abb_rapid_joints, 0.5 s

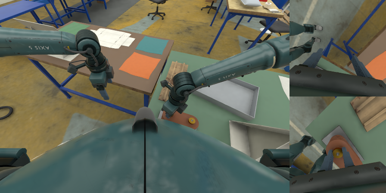R joints 99 32 -126 123 -101 59 -133, 336 -122 945, 0 1 -100, 70 -72 0, 27. L joints 100 44 -109 113 -88 76 -20, 414 166 1034, 0 0 -100, 100 4 0, 86. Torso joints 502. Base. Head 0 55. Camera 102 0 1418, 57 0 -82, 0 -100 0
T_ROB_R: MoveAbsJ [99.3,32.1,-126.4,122.6,-101.1,59.0,-133.2], vmax, fine, tool0;
T_ROB_R: g_MoveTo 26.8;
T_ROB_L: MoveAbsJ [99.9,43.6,-108.6,113.0,-88.0,76.4,-19.9], vmax, fine, tool0;
T_ROB_L: g_MoveTo 86.3;
Set_torso [501.6];
Set_base [0.0,0.0,0.0];
Set_head [0.1,55.0];

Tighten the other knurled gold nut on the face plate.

T_ROB_R: MoveAbsJ [95.5,33.9,-122.5,122.6,-103.1,62.7,-80.8], vmax, fine, tool0;
T_ROB_R: g_MoveTo 0.0;
T_ROB_L: MoveAbsJ [99.7,43.6,-108.7,112.9,-88.2,76.2,-19.8], vmax, fine, tool0;
Set_torso [503.4];
